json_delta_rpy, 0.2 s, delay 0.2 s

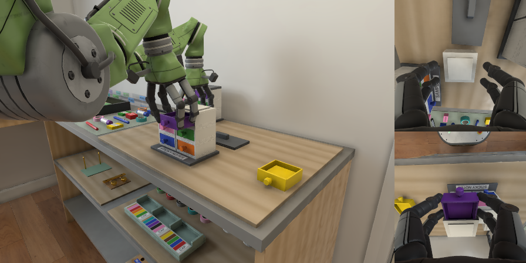R 353 -43 127, 21 0 -98, 1 100 0, 62, tips 18 -39 146, 18 39 147, -18 39 147, -18 -39 147. L 563 105 76, 1 0 -100, -100 -6 -1, 85, tips 18 51 147, 18 -50 147, -18 -51 147, -18 51 147. Base. Camera 9 -479 275, 66 69 -32, 72 -70 -2

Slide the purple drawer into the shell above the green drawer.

{"right": {"grip": 0.54, "thumb": {"thumb_x": 0.0, "thumb_y": -1.7, "thumb_z": 0.1}, "index": {"index_x": 0.0, "index_y": 2.6, "index_z": 0.1}, "middle": {"middle_x": 0.0, "middle_y": 2.7, "middle_z": 0.0}, "ring": {"ring_x": 0.0, "ring_y": -1.4, "ring_z": 0.1}}}
